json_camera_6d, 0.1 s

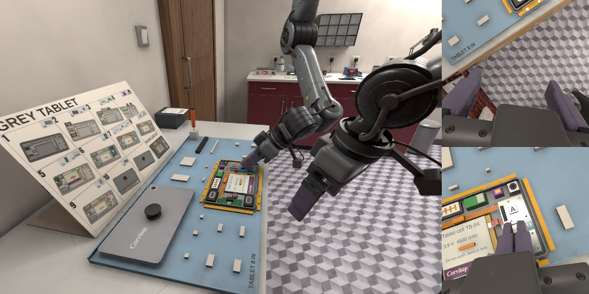R 83 51 664, -61 55 57, 38 -44 82, 7. L 170 92 372, -15 74 65, 82 -28 50, 94. Base. Camera 395, -1 -88 -47
{"right": {"position": [0.083, 0.051, 0.664], "rotation": [-0.702, -0.710, -0.057, 0.375, -0.437, 0.817], "gripper": 0.007}, "left": {"position": [0.170, 0.092, 0.372], "rotation": [-0.557, -0.607, 0.567, 0.817, -0.278, 0.504], "gripper": 0.094}, "base": [0.000, 0.000, 0.000]}

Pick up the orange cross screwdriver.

{"right": {"position": [0.085, 0.049, 0.663], "rotation": [-0.702, -0.710, -0.058, 0.375, -0.437, 0.817], "gripper": 0.008}, "left": {"position": [0.170, 0.092, 0.372], "rotation": [-0.557, -0.607, 0.567, 0.817, -0.278, 0.504], "gripper": 0.094}, "base": [0.000, 0.000, 0.000]}
